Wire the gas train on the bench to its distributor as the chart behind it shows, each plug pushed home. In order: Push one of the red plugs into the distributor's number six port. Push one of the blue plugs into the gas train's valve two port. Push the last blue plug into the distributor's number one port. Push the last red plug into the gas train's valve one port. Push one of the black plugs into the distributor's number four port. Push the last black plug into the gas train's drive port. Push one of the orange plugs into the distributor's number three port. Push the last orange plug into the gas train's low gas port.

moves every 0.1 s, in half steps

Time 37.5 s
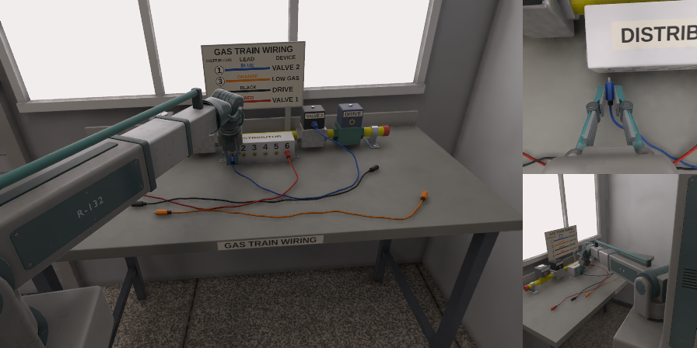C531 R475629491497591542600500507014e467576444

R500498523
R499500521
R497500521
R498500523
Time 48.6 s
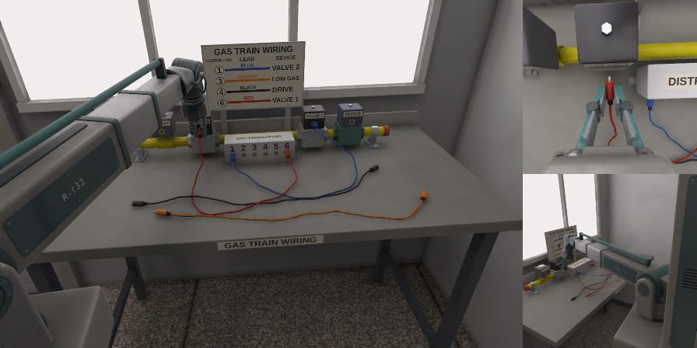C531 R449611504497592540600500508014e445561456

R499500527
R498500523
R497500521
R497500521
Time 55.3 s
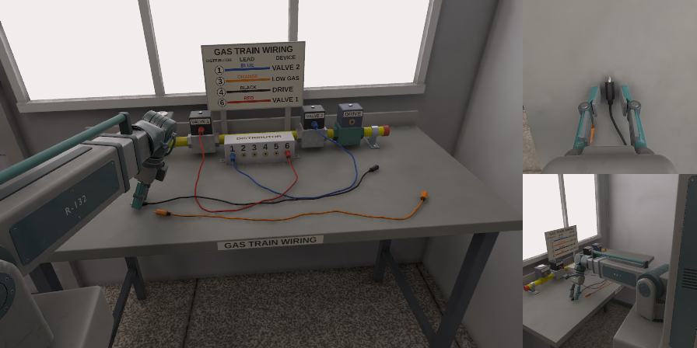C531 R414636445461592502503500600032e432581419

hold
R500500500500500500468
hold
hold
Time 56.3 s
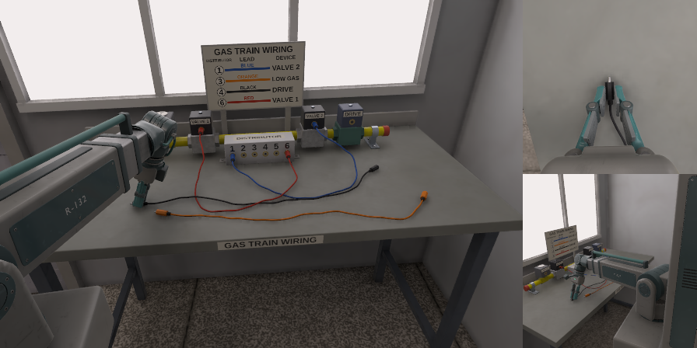C531 R414636445461592502503500600014e432581420

R507456502500508500500
R520426507500522500500
R537408515500534500500
R560408524500542500500
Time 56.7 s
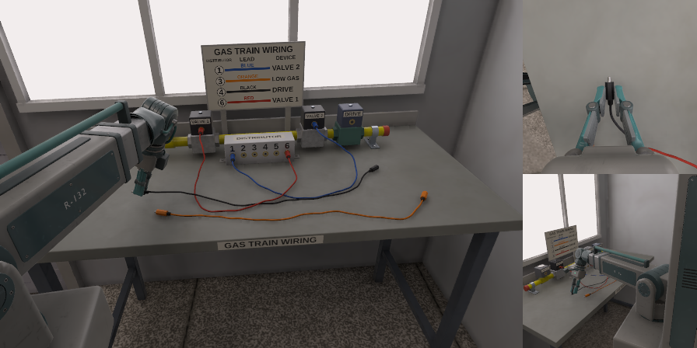C531 R418624446461592506515500599014e434572418

R578422531500546500500
R595442539500546500500
R606458542500546500500
R613474543500546500500
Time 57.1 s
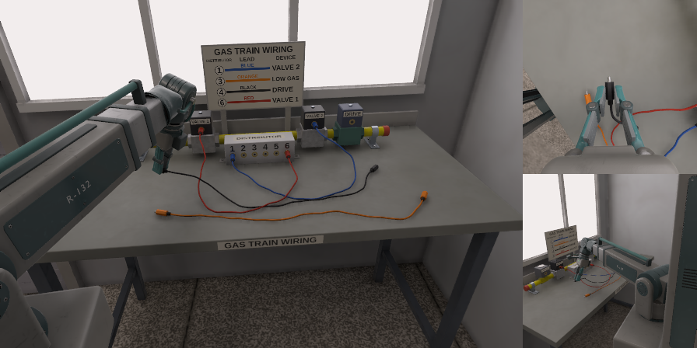C531 R433612452464592517542500591014e446562419

R615484544500546500500
R615492544500546500500
R615498544500546500500
R614502542499546498500
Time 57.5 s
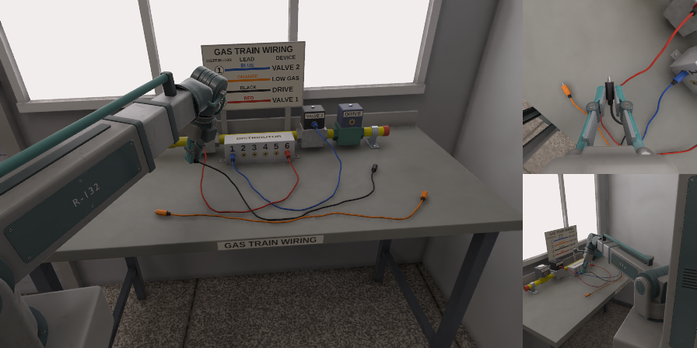C531 R454610461470592526566501575014e461560423

R616504542499546498500
R617506544499546498500
R615508544500546500500
R615514544500546500500
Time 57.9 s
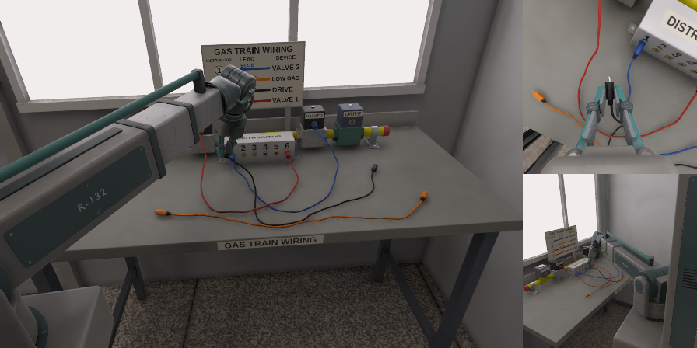C531 R475611469479592533585501553014e475561428

R612520541499546498500
R606536541501544498500
R597552541501544498500
R577564548500544500500
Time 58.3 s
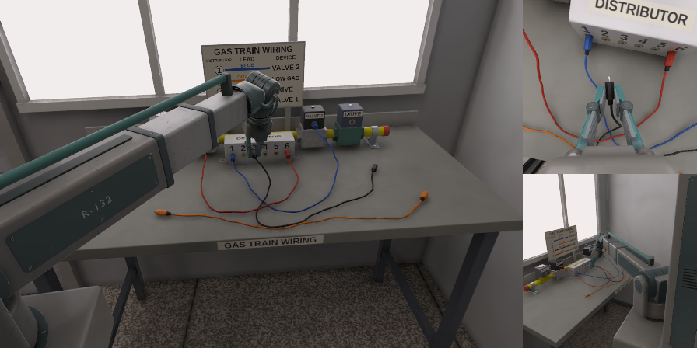C531 R495617476489592538596500527014e488566434

R554566556500540500500
R529552554499528498500
R512534546
R503518534
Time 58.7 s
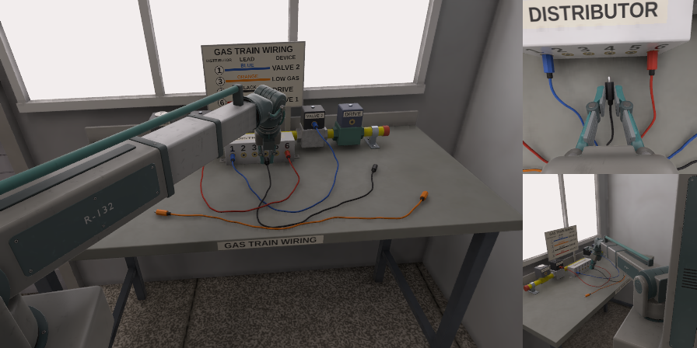C531 R502627486497592539600500508014e491574442

R500510523
R499506513
R500502506
hold
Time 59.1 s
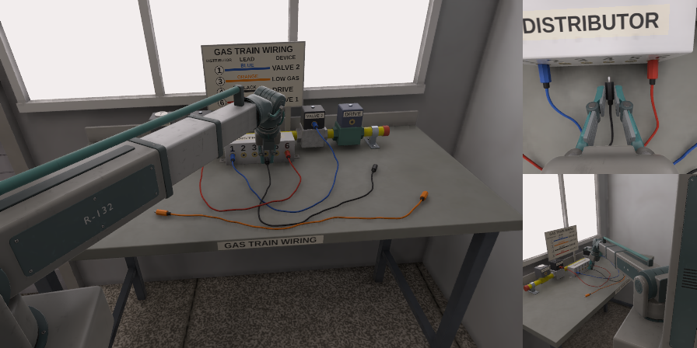C531 R502628489497592539600500508014e491575445

hold
hold
R499500511
R498500523
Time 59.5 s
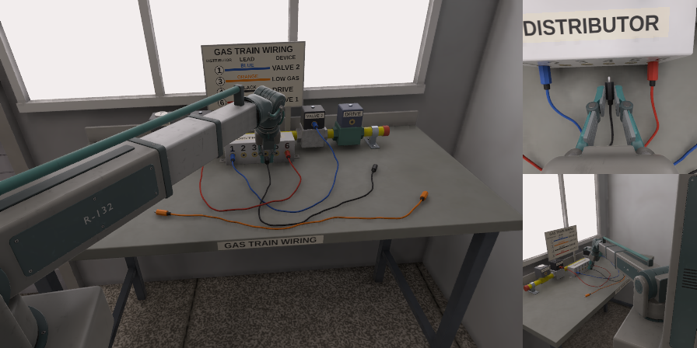C531 R502628490497592539600500508014e491575446

R497500530
R499500527
R498498523
R497500521
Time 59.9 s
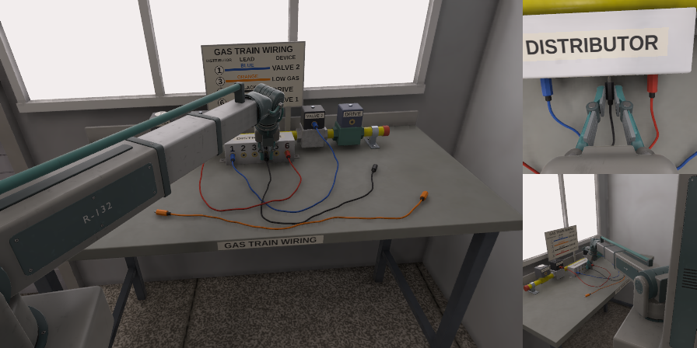C531 R502628495497592539600500508014e491575451

R497500521502500501500
R498500523
R498500525
R498500525504500501500
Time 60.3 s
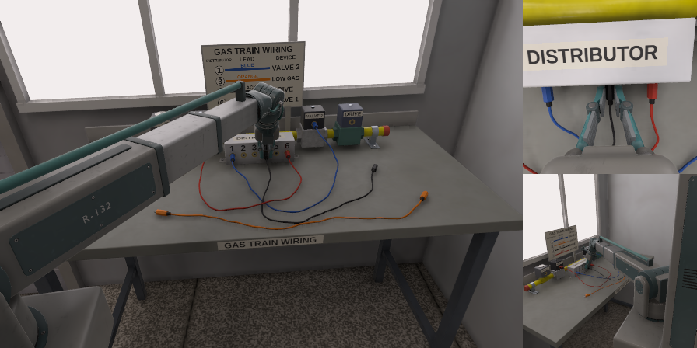C531 R502628497497592538600500508014e491575453

R497500521
R499500519
hold
R499500513504500499500
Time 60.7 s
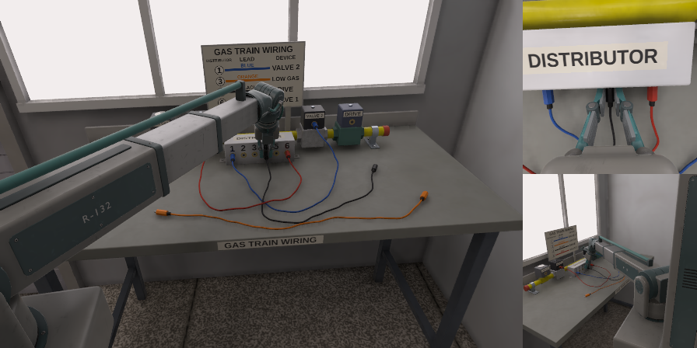C531 R502628498497592539600500508014e491575454

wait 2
R499500511
R498500509502500499500
R499500502
R499500498
